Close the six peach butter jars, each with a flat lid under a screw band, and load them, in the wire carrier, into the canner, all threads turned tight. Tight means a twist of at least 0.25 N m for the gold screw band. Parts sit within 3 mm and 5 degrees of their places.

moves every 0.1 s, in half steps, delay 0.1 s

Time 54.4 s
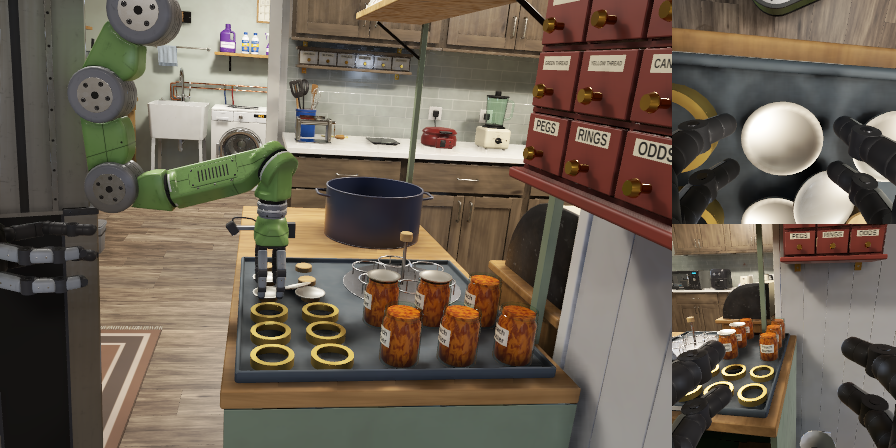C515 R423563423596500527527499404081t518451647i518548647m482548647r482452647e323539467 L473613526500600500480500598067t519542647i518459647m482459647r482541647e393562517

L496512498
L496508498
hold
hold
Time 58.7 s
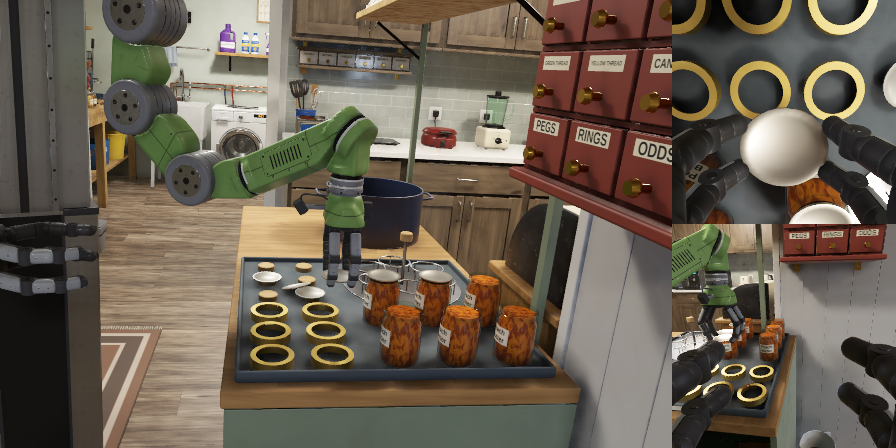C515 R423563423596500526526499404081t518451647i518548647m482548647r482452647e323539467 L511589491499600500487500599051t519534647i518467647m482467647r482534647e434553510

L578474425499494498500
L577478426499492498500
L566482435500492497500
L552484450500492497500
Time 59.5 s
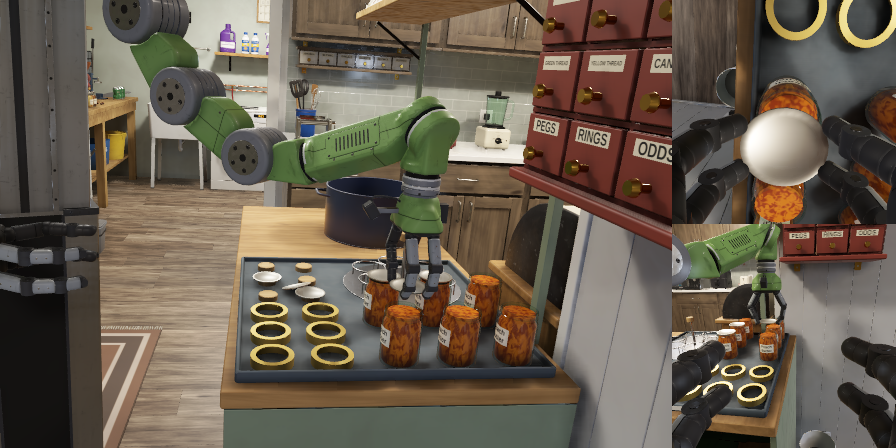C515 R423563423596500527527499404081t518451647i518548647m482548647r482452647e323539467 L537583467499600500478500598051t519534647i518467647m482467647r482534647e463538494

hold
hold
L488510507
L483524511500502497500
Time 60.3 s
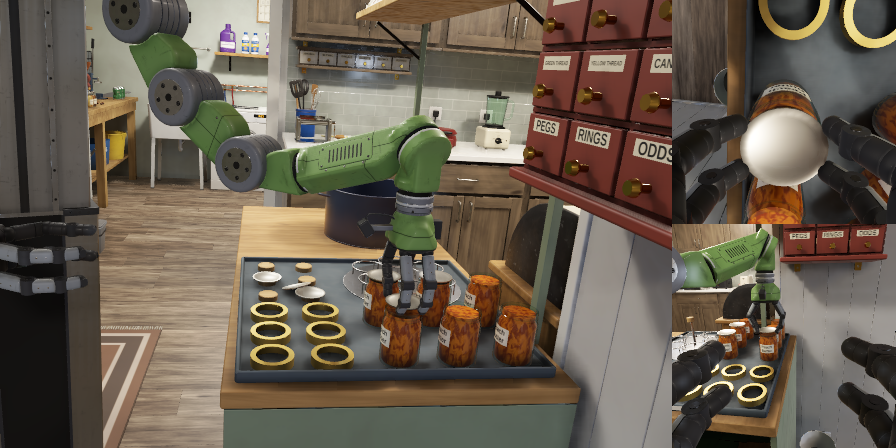C515 R423563423596500527527499404081t518451647i518548647m482548647r482452647e323539467 L536592469501600500479500598051t519534647i518467647m482467647r482534647e460542495

L494508502
L493504504
L493502504
hold
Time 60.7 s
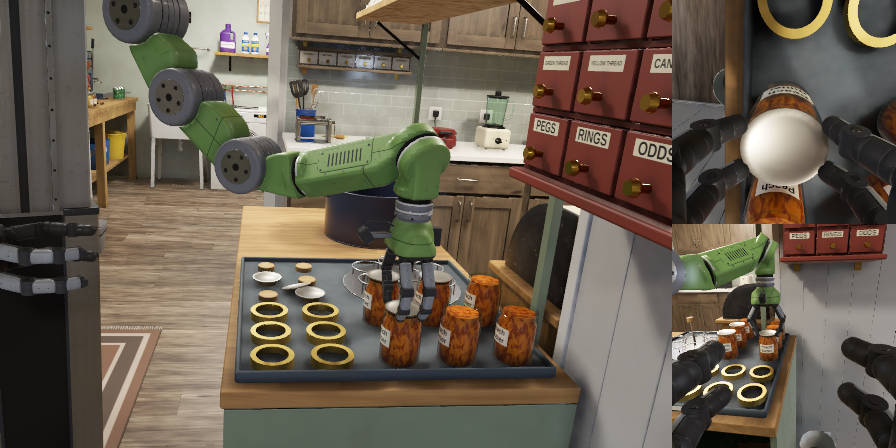C515 R423563423596500527527499404081t518451647i518548647m482548647r482452647e323539467 L536593469501600500479501598051t519533646i518467647m482467647r482534647e460543496

hold
L494500502501500502500m500503500r500497500
Lt500499500i500501500m500501500r500499500
Lt500501500i500499500m500499500r500501500
L491500502t500502500i500498500m500499500r500501500
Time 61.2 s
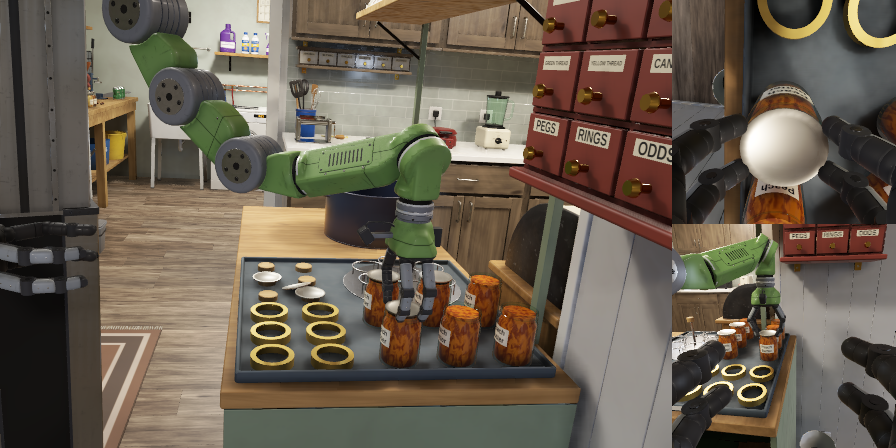C515 R423563423596500527527499404081t518451647i518548647m482548647r482452647e323539467 L536593469500600500478500598051t519534647i518467647m482466647r482534647e460542495

Lt500503500i500498500m500498500r500502500
Lt500503500i500497500m500497500r500503500
Lt500506500i500494500m500494500r500506500
Li500494500m500494500r500506500
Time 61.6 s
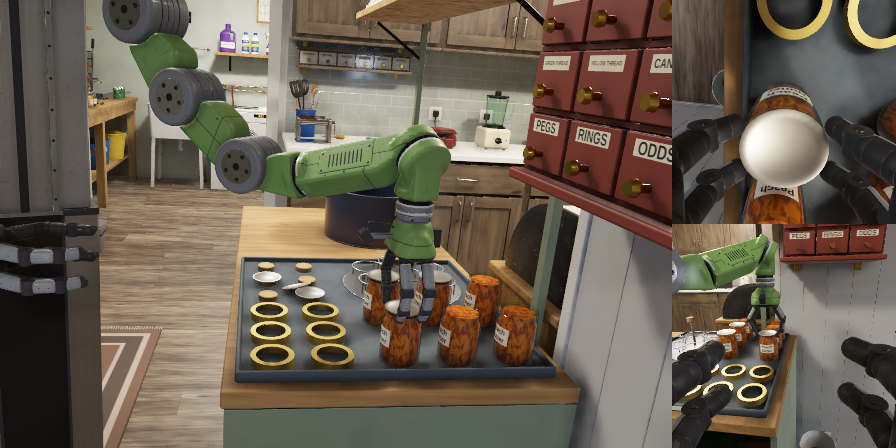C515 R423563423596500527527499404081t518451647i518548647m482548647r482452647e323539467 L536594469500600500478500598055t519536646i518465647m482465647r482536647e460542495

hold
hold
L494494502
L493480501500502500500
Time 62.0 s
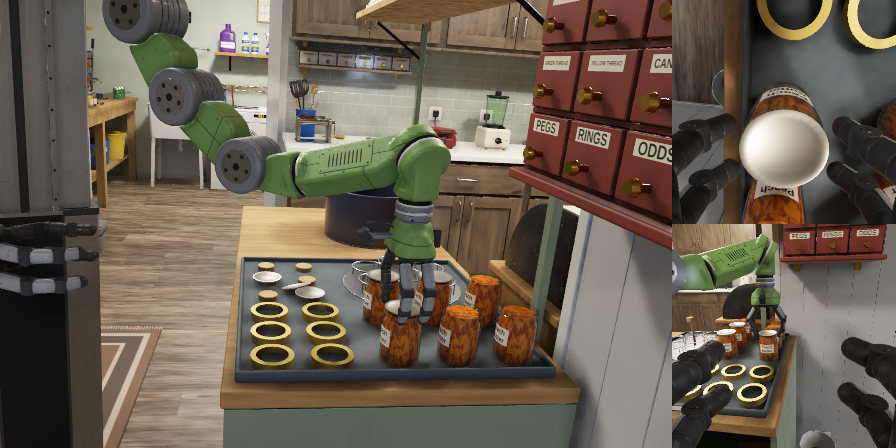C515 R423563423596500527527499404081t518451647i518548647m482548647r482452647e323539467 L536594469500600500478500598066t519541646i518459647m482459647r482541647e460542495

L484466500500508500500
L452460495502534499500
L419462489503562500500
L395480486501584502500
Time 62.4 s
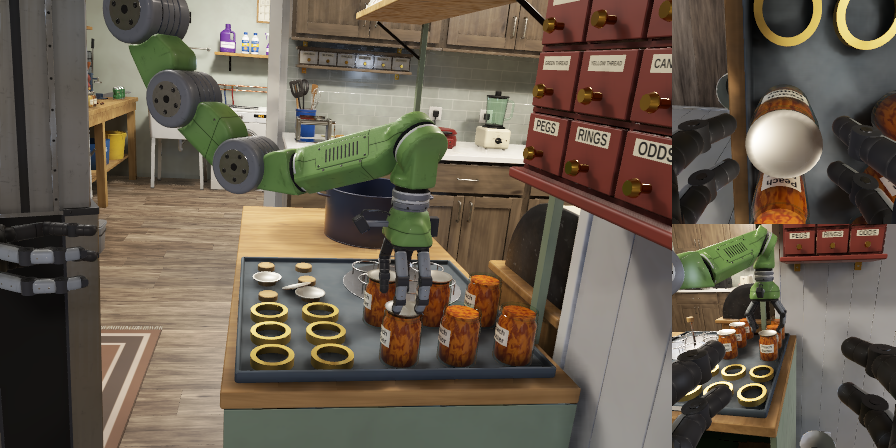C515 R423563423596500527527499404081t518451647i518548647m482548647r482452647e323539467 L530587468501600500496500600066t519541646i518459647m482459647r482541647e454545496

L382502483501596502500
L384532482503596503500
L392554483503592503500
L396566484503590503500
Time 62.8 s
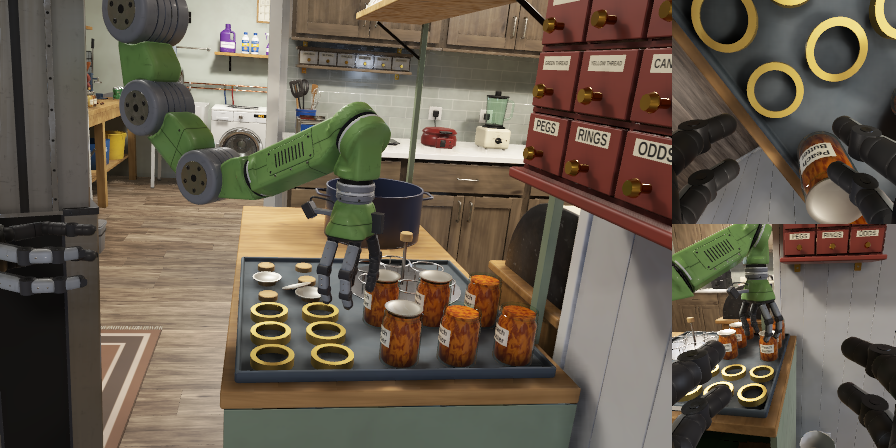C515 R423563423596500527527499404081t518451647i518548647m482548647r482452647e323539467 L506590464501600500560500580066t519541646i518459647m482459647r482541647e437553499

L402566485501586502500
L415558487501576502500
L429548489501562502500
L450532492498542501500
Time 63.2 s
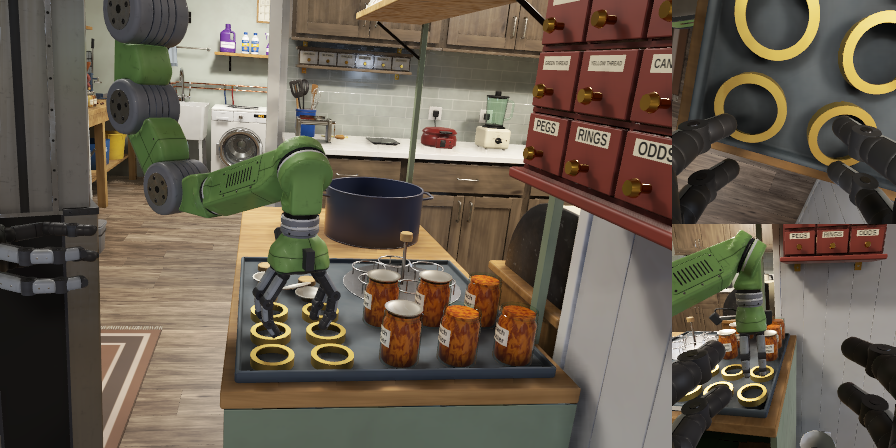C515 R423563423596500527527499404081t518451647i518548647m482548647r482452647e323539467 L487603461500600501595500531066t519541646i518459647m482459647r482541647e423559505

L468520495498526501500
hold
L494504499
L497500500500500500500
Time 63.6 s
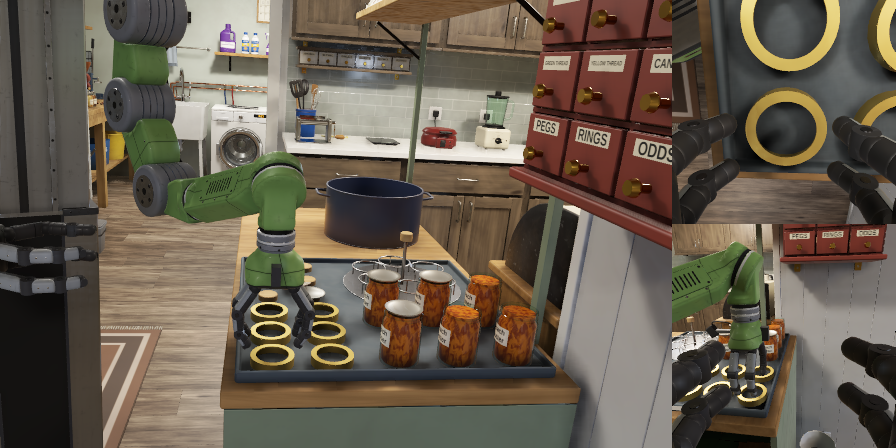C515 R423563423596500527527499404081t518451647i518548647m482548647r482452647e323539467 L482606460500600500599500515066t519541646i518459647m482459647r482541647e421560507

hold
L496504498t500503500i500497500m500497500r500503500
L497528500
L498548501
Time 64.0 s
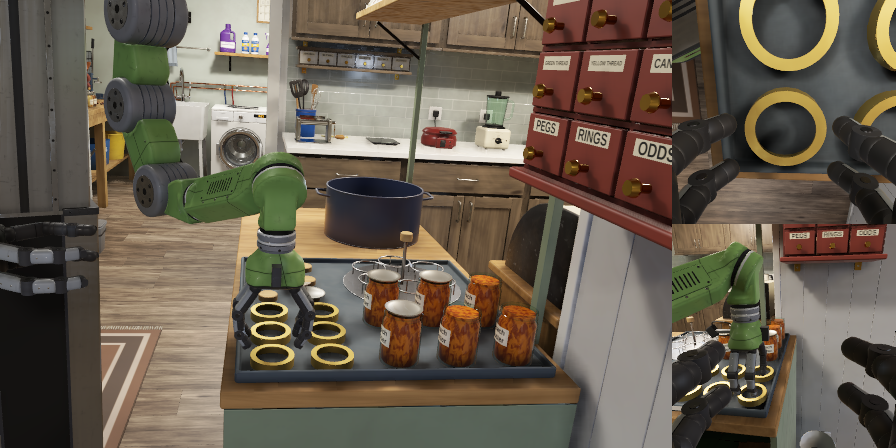C515 R423563423596500527527499404081t518451647i518548647m482548647r482452647e323539467 L482607460500600500599500515067t519541646i518459647m482458647r482542647e421560507

L498542501
L497522500
L496510501
hold
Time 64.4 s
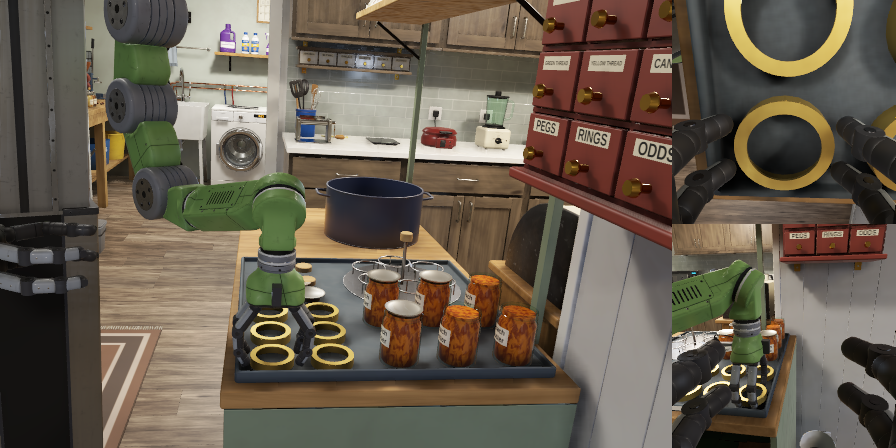C515 R423563423596500527527499404081t518451647i518548647m482548647r482452647e323539467 L483615460500600500599500515071t519544646i518456647m482456647r482544647e420561507

L494502499
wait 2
Lt500497500i500503500m500503500r500497500
Lt500495500i500505500m500505500r500495500
Lt500495500i500505500
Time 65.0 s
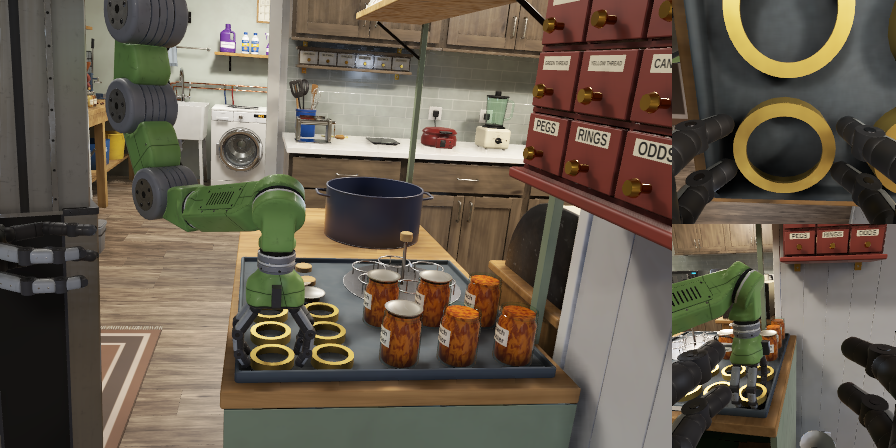C515 R423563423596500527527499404081t518451647i518548647m482548647r482452647e323539467 L482615461500600500599500515068t519543646i518458646m482458647r482543647e420561507

Lt500495500i500505500m500505500r500495500
Lt500495500i500505500m500505500r500495500
Lt499500500i500501500m500501500r500495500
Lt500491499i500514498m500514498r500486498
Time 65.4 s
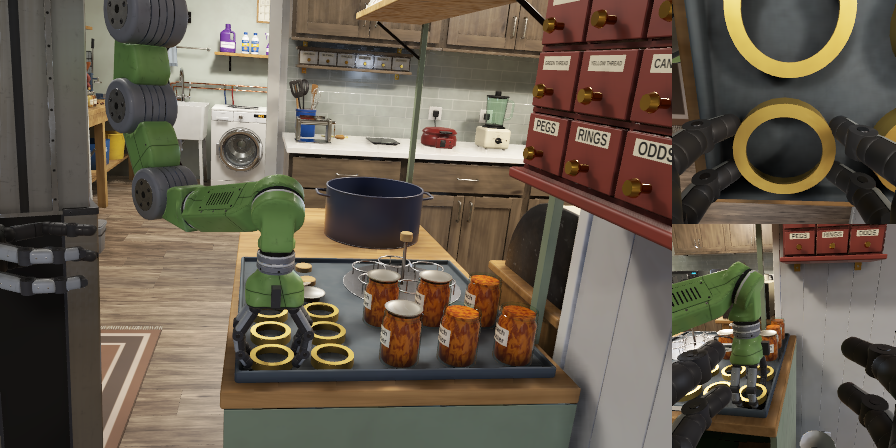C515 R423563423596500527527499404081t518451647i518548647m482548647r482452647e323539467 L482615461500600500599500515061t519538647i518462647m482462647r482539647e420561507

Lt500480496i500529493m500529493r500472493
L497498500t500471492i500540486m500541486r500461487
L500484500500494500500i500539487m500539487
L508468501500484500500i500538487m500538487
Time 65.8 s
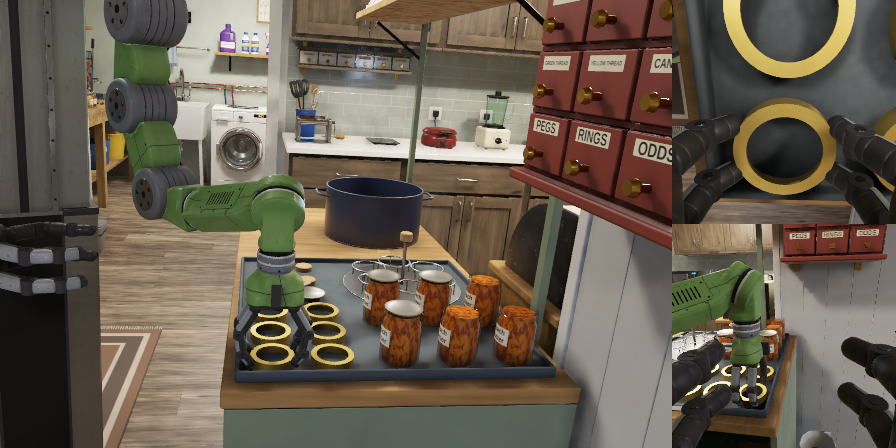C515 R423563423596500527527499404081t518451647i518548647m482548647r482452647e323539467 L483614461500600500599500516056t519536646i518464646m482464646r482537646e420561507

L527454504500456500500
L544446506500428500500
L555446507502412499500
L562448509502404499500
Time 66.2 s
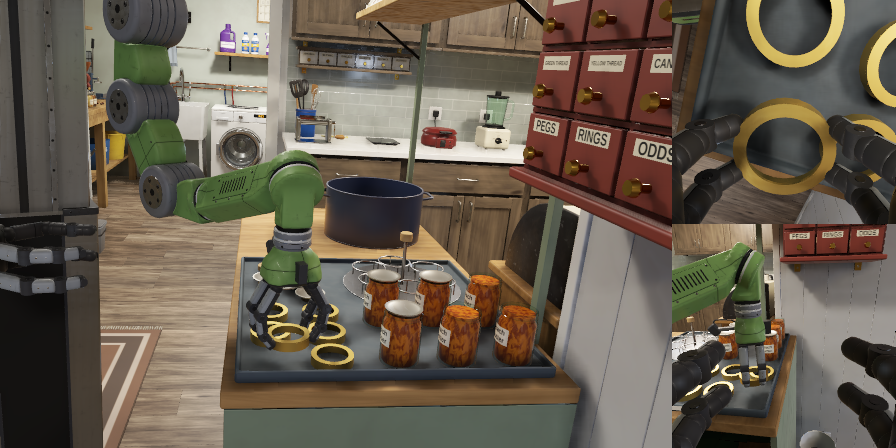C515 R423563423596500527527499404081t518451647i518548647m482548647r482452647e323539467 L492603462500600500580500560056t519536646i518464646m482464646r482537646e427558504

L564448509500400500500
L563448510500400500500
L563446510502402499500
L561448512502402499500
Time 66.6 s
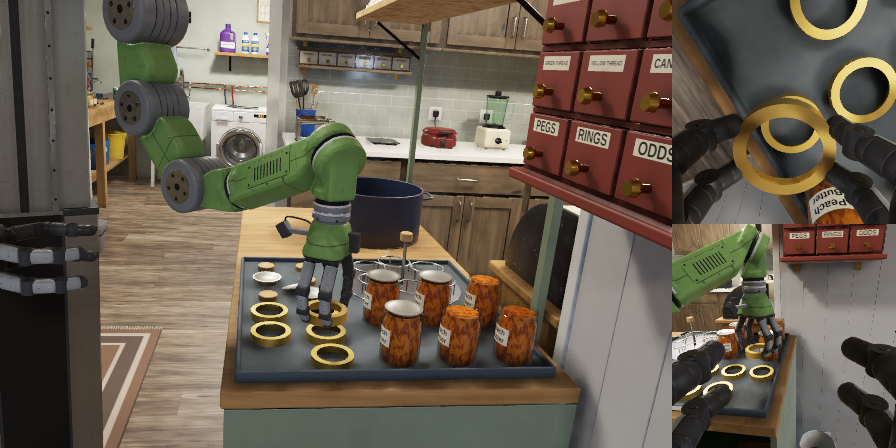C515 R423563423596500527527499404081t518451647i518548647m482548647r482452647e323539467 L507592464500600500517500599056t519536646i518464646m482464646r482537646e439553499

L563456513500398500500
L565468513500394500500
L567476512500394500500
L565480513500396497500
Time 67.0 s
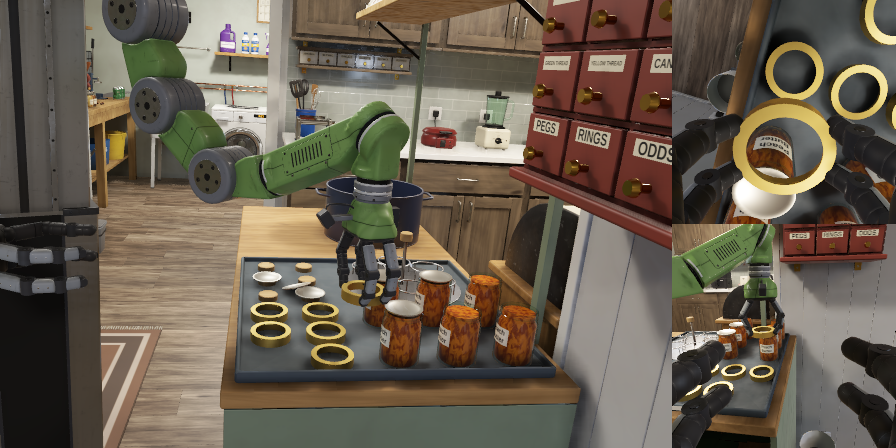C515 R423563423596500527527499404081t518451647i518548647m482548647r482452647e323539467 L522585466500600500441500581056t519536646i518464646m482464646r482537646e452547495

L557482513500408497500
L546484512500422497500
L528488508499446498500
L512492505499468498500
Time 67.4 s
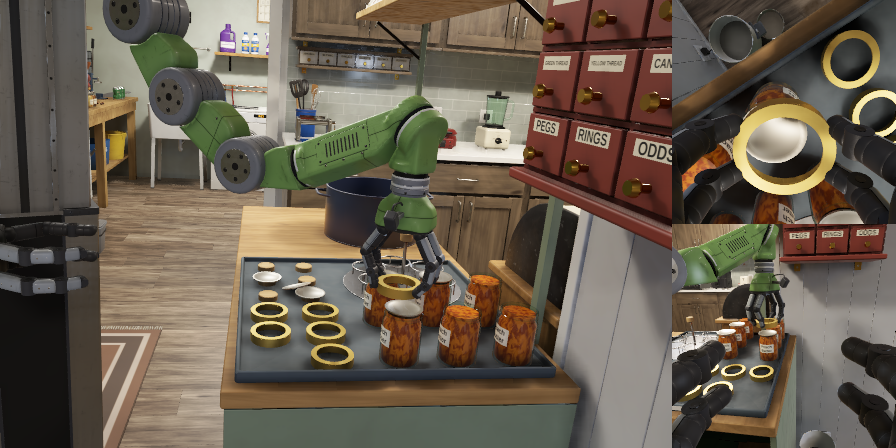C515 R423563423596500527527499404081t518451647i518548647m482548647r482452647e323539467 L534583468500600500406500535056t519536646i518464646m482464646r482536646e461541494

L501494504502486499500
hold
hold
hold
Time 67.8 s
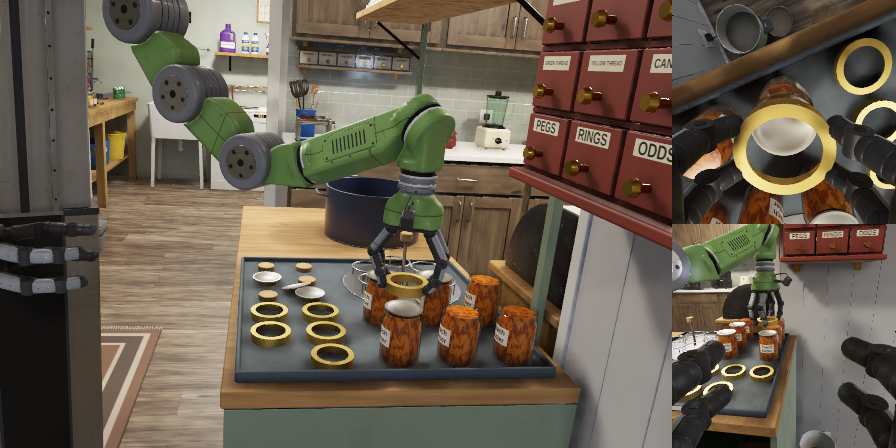C515 R423563423596500527527499404081t518451647i518548647m482548647r482452647e323539467 L536582468500600500404500528056t519536646i518464646m482464646r482536646e462540494

hold
L491496502500500500500
L491494505
hold
L491494505
hold
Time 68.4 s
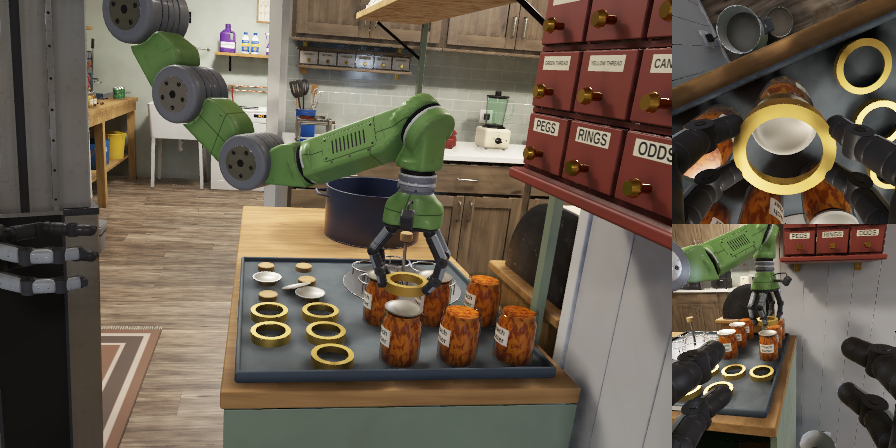C515 R423563423596500527527499404081t518451647i518548647m482548647r482452647e323539467 L535582469500600500404500528056t519536646i518464646m482464646r482536646e462541494

hold
L493518504
L493536504
L493534501
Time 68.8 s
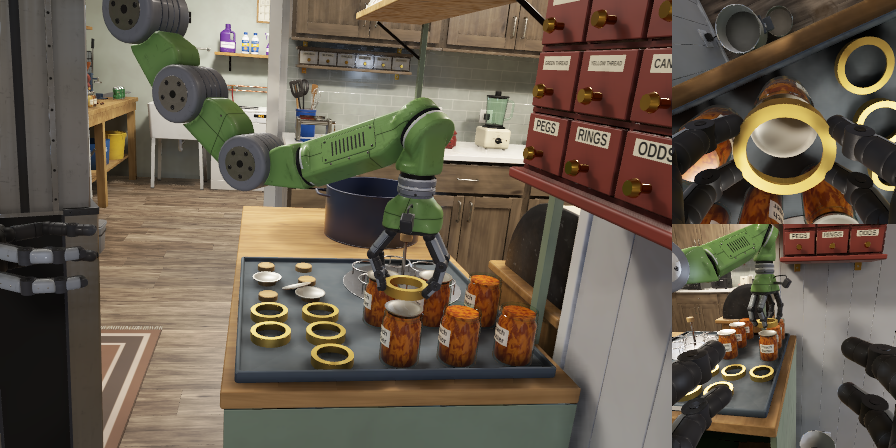C515 R423563423596500527527499404081t518451647i518548647m482548647r482452647e323539467 L536586469500600500404500528056t519536646i518464646m482464646r482536646e462542495

L493522501
L491512502
L491506505
L493504504
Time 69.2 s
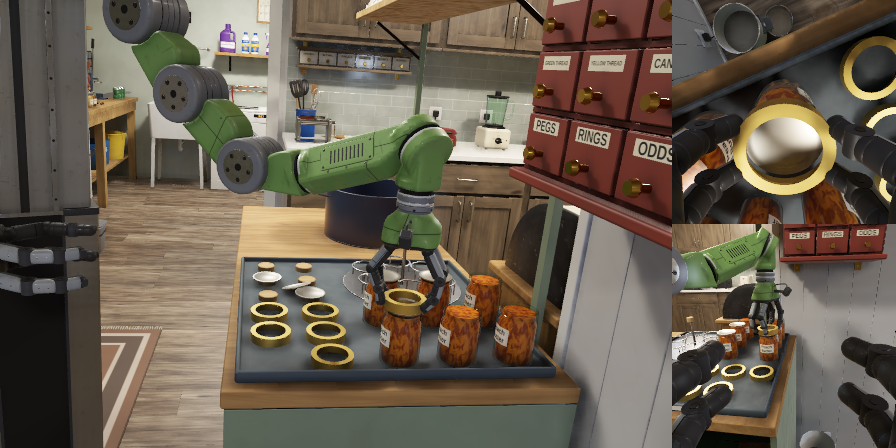C515 R423563423596500527527499404081t518451647i518548647m482548647r482452647e323539467 L536590469500600500404500528056t519536646i518464646m482464646r482536646e461543495

L493506504
L493508501
L494510502
L493508501
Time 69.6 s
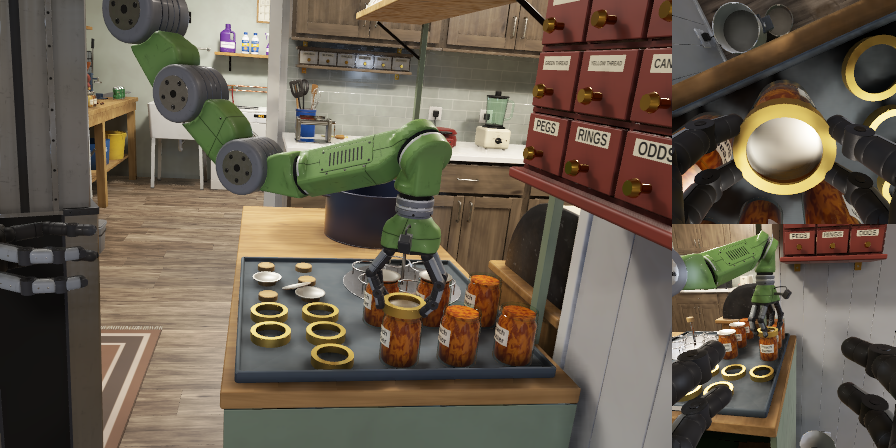C515 R423563423596500527527499404081t518451647i518548647m482548647r482452647e323539467 L536592469500600500404500528056t519536646i518464646m482464646r482536646e461543495

L491506502
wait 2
Li501538487m501538487r501463487
Li501538487m501538487r501462487
L493504504501504502500i501538487m501538487r501462487
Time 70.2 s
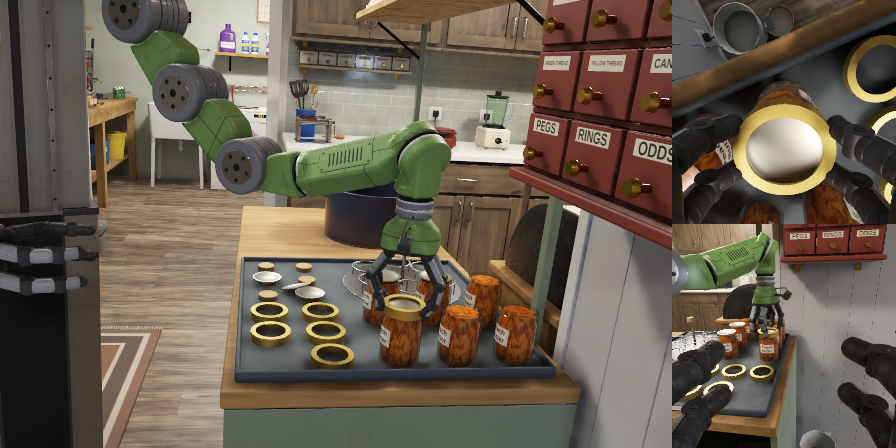C515 R423563423596500527527499404081t518451647i518548647m482548647r482452647e323539467 L536592469500600500404500528056t519536646i518464646m482464646r482536646e461543495

L493506504501520502500i501538488m501538488r501463488
L493506504500540500500i501538487m501538487r501463487
L491506502500572500500i501538487m501538487r501462487
L491506502501598502500i501538488m501538487r501463488
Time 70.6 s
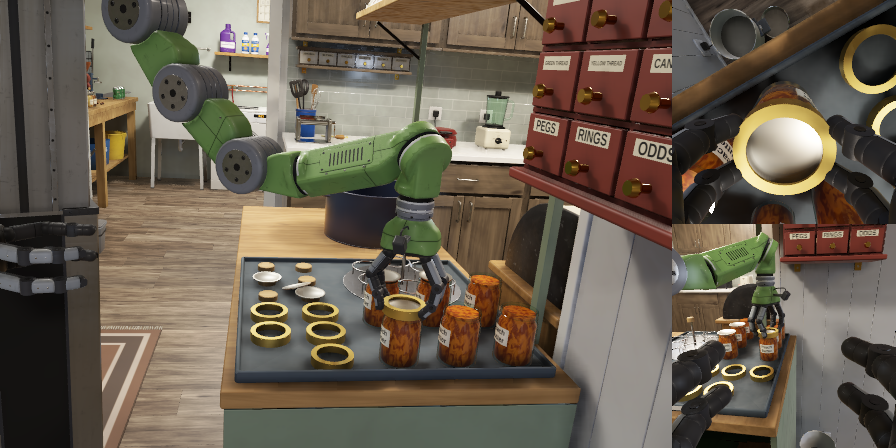C515 R423563423596500527527499404081t518451647i518548647m482548647r482452647e323539467 L536592469500600500409500542056t519536646i518464646m482464646r482536646e461543495

L491506502501612502500i502538487m502538487r502463488
L493506504500618500500i502538487m502538487r502463488
L493506504502618499500i502538487m502538487r502463488
L493506504502618499500i502538487m502538487r502463488
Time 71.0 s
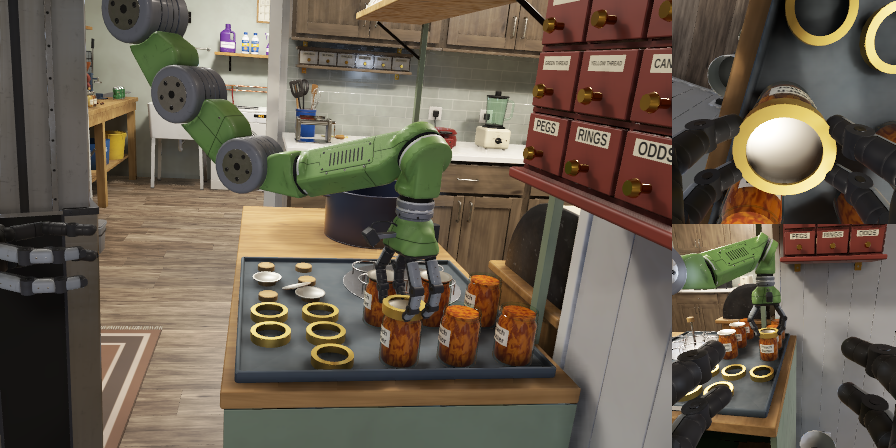C515 R423563423596500527527499404081t518451647i518548647m482548647r482452647e323539467 L536593469500600499477501597056t519536646i518464646m482464646r482536646e461542495

L493506504501618502500i502538487m502538487r502463488
L493506504501618502500i502538488m502538487r502463488
L493506504500618500500i502538487m502538487r502463488
L493506504502618499500i502538488m502538487r502463488
